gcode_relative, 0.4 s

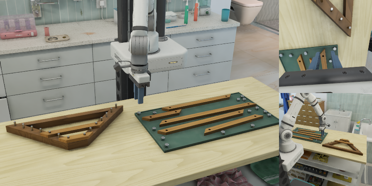R 487 -195 109, 0 -1 -100, -100 0 0, 31. Base. Camera 1626 -635 746, -83 32 -45, 36 93 1

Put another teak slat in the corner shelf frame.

G91 G1 X-9.8 Y91.9 Z-3.0 A0.1 B-0.2 C0.5 S31.0
